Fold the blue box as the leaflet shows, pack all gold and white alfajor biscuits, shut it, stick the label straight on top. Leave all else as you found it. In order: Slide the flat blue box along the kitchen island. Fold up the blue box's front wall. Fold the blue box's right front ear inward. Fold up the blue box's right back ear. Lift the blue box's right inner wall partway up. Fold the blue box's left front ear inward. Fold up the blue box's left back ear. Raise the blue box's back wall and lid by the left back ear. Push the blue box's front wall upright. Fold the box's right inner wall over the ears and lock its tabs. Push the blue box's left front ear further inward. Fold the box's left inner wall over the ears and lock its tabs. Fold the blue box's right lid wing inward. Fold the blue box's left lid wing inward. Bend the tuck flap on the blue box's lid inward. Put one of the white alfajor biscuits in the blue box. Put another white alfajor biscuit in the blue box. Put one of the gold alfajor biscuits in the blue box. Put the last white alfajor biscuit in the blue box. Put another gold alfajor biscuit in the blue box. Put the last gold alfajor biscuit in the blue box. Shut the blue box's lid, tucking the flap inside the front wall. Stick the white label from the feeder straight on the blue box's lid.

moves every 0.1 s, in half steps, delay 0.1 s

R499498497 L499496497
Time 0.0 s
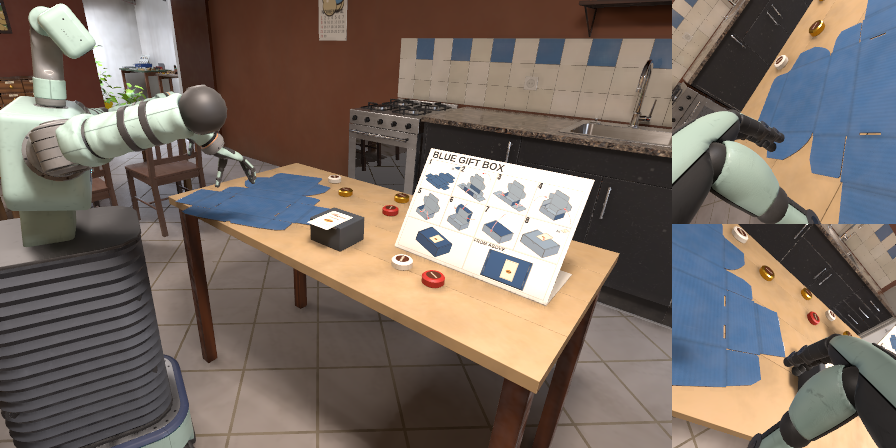C524 R429594535500600500588500547081t513490603i518589604m503590605e436531456 L379595626500600500412500453081t513510603i518411604m503411605e288568633

hold
R492502499502500505500
R483508499502502514500
R471516501503504523500e504516500
R460520502505504533500e503516497
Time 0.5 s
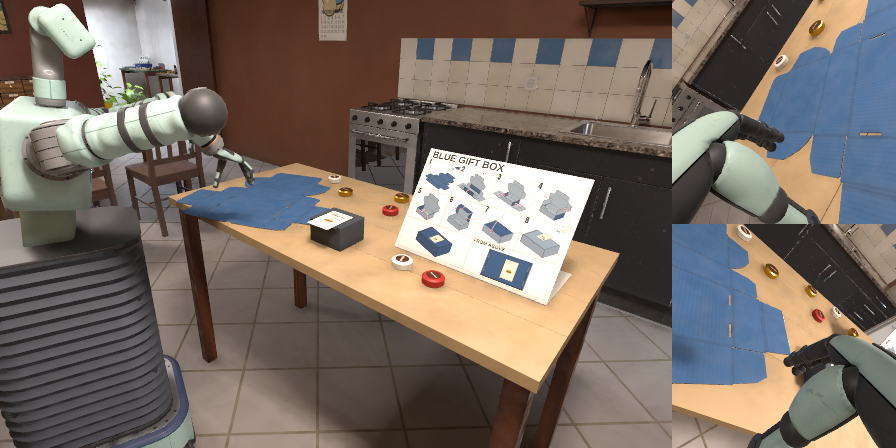C524 R427595535495600501589504546081t513490603i518589604m503590605e436533456 L379595626500600500412500453081t513510603i518411604m503411605e288568633

R450522504508506541500e504524495
R438520508511508551500e504532495
R427516512510512561500e507536490
R421504516513518569500e506540487
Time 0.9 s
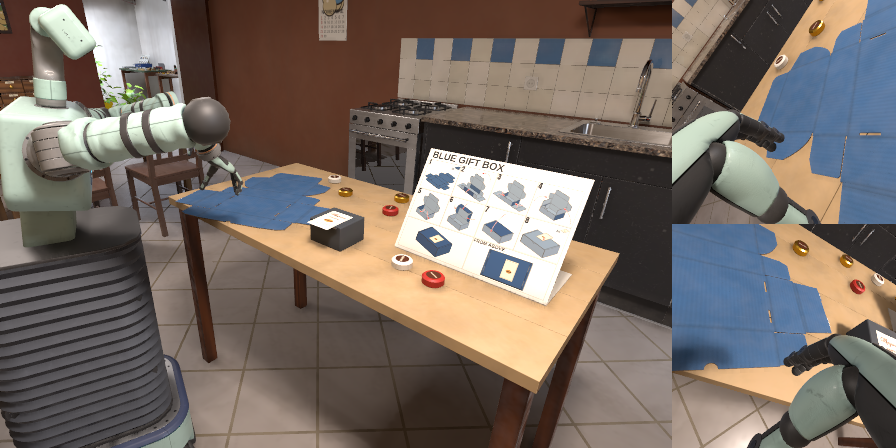C524 R415600537465593506585529543081t513490603i518589604m503590605e437537455 L379595626500600500412500453081t513510603i518411604m503411605e288568634

R417492520516524579500e505546483
R418476527517530586500e504550486
R426456533516538592500e502554481
R444438539515544600500e500558480
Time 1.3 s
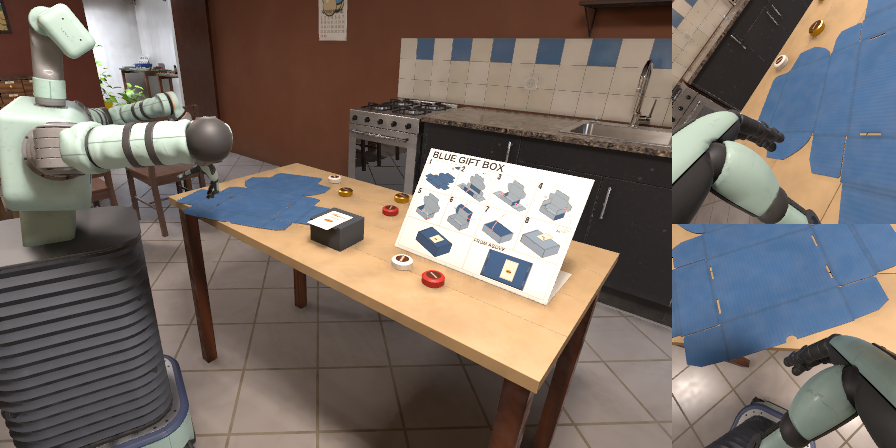C524 R395598542422558525563570534081t513490603i518589604m503590605e438546453 L379595626500600500412500453081t513510603i518411604m503411605e288568633

R470420544514552607500e497560472
R502408549514560613500e494562473
R541404551509566618500e492560474
R579408548507570623500e489562475
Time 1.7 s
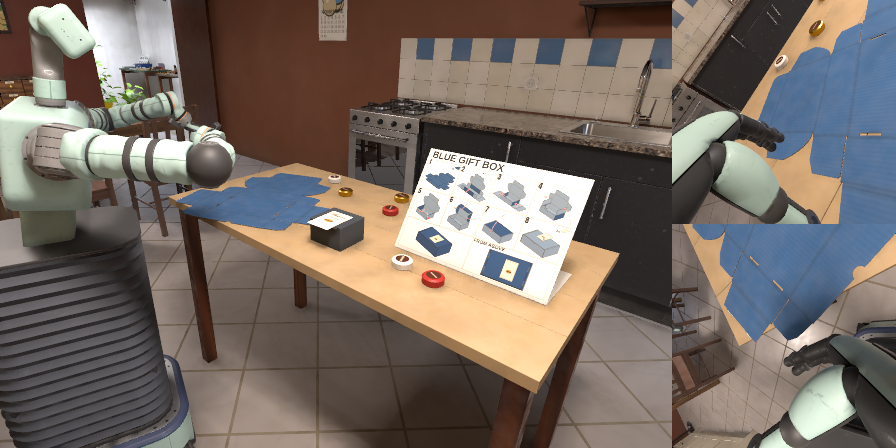C524 R388579553421487560505596528081t513490603i518589604m503590605e438558448 L379595626500600500412500453081t513510603i518411604m503411605e288568633

R616414540505574627500e487560479
R646434525502576630500
R663458506501576636500
R666488486501574636500
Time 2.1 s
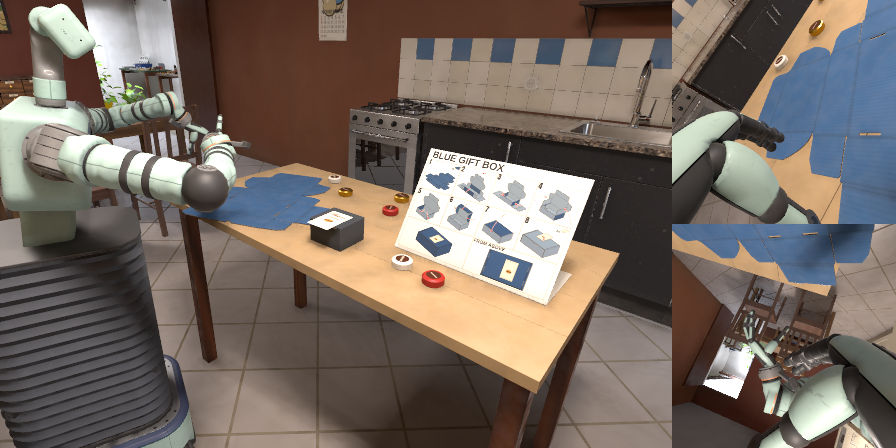C524 R415560564502445584441567545081t513490603i518589604m503590605e436569444 L379595626500600500412500453081t513510603i518411604m503411605e288568634

R654520467501570636500e484544491
R635548450502568634500e484546493
R608572438501564627500e485542494
R578586432498560619500e485538494
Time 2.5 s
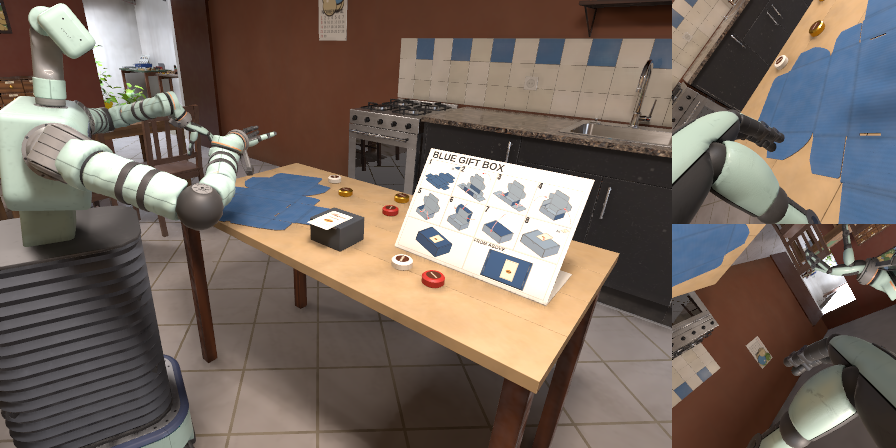C524 R452565558580494560440499580081t513490603i518589604m503590605e433577441 L379595626500600500412500453081t513510603i518411604m503411605e288568633

R548588430497554610500e485532494
R522584431496550599500e485528494
R500576435494544589500e486526496
R487566440491538579500e489522495
